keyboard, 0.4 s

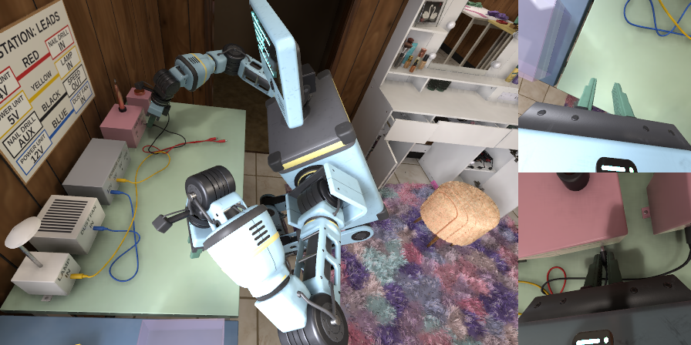R -348 690 882, -41 91 1, -2 -2 100, 11. L -74 588 305, -18 98 -6, -31 0 95, 30. Base. Camera 729, 10 72 69, 99 -14 0

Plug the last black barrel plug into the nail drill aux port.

R> a15 s1 x10
